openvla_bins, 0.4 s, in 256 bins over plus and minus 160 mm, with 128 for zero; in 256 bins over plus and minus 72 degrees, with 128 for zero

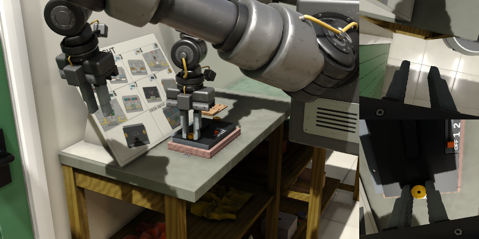R 29 35 1144, 3 93 36, 91 12 -39, 19. L -162 -23 924, 16 82 55, 85 17 -51, 27. Base. Camera 486, -3 -94 -35

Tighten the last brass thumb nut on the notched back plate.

129 128 127 129 154 138 35 128 128 128 128 128 128 63 128 128 128
